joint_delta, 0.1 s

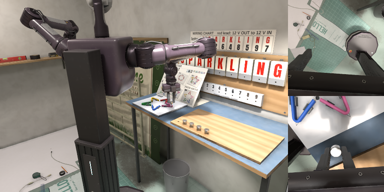R joints 98 59 -112 117 -75 -4 -71, 397 -257 94, -1 0 -100, 61 -79 0, 25. L joints 16 135 -18 115 -73 40 108, 327 463 331, 0 0 -100, 0 -100 0, 110. Torso joints 803. Base. Camera -777 -601 571, 86 40 -33, 40 -91 -5

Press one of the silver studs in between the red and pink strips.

R486405520404505527504475 L500500500500500501500500 B500500500
